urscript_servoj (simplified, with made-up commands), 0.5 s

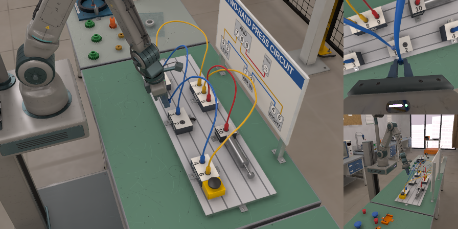R joints 7 24 -9 136 55 6 -57, 453 -98 940, 28 -5 -96, -20 -98 -1, 14. Torso joints 588. Camera 132 -1070 1928, 23 66 -72, 94 -33 0
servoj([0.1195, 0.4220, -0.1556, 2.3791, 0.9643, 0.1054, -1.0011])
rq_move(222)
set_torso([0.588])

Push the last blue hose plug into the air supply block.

servoj([0.7620, 0.4970, 0.4899, 2.4068, 0.8479, -0.1523, -1.1568])
rq_move(255)
